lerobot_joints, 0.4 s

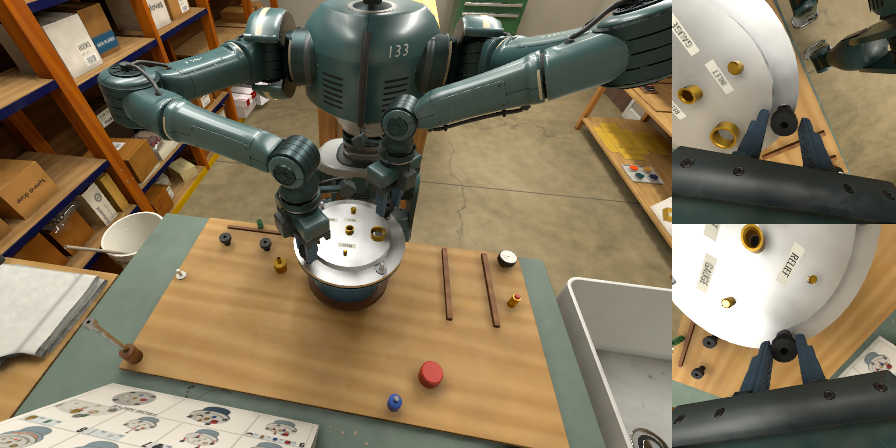R joints 97 28 -100 107 -86 82 -55, 412 -71 191, 0 1 -100, 73 68 0, 28. L joints 119 25 -118 137 -82 61 152, 266 80 193, 0 0 -100, -75 66 0, 37. Torso joints 486. Base. Camera 774 51 676, -67 -12 -74, -16 99 -1
{"right_j1.pos": 96.5, "right_j2.pos": 28.4, "right_j3.pos": -99.8, "right_j4.pos": 107.1, "right_j5.pos": -86.4, "right_j6.pos": 81.6, "right_j7.pos": -55.1, "right_grip.pos": 26, "left_j1.pos": 118.7, "left_j2.pos": 24.6, "left_j3.pos": -117.8, "left_j4.pos": 136.8, "left_j5.pos": -81.6, "left_j6.pos": 61.4, "left_j7.pos": 152.5, "left_grip.pos": 33, "t1.pos": 486.1, "forward.pos": 0.0, "left.pos": 0.0, "turn_left.pos": 0.0}

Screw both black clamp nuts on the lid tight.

{"right_j1.pos": 97.2, "right_j2.pos": 28.2, "right_j3.pos": -100.5, "right_j4.pos": 107.1, "right_j5.pos": -86.0, "right_j6.pos": 81.4, "right_j7.pos": -3.6, "right_grip.pos": 22, "left_j1.pos": 116.8, "left_j2.pos": 25.5, "left_j3.pos": -116.0, "left_j4.pos": 136.8, "left_j5.pos": -82.4, "left_j6.pos": 63.5, "left_j7.pos": 122.6, "left_grip.pos": 23, "t1.pos": 485.7, "forward.pos": 0.0, "left.pos": -0.1, "turn_left.pos": 0.0}
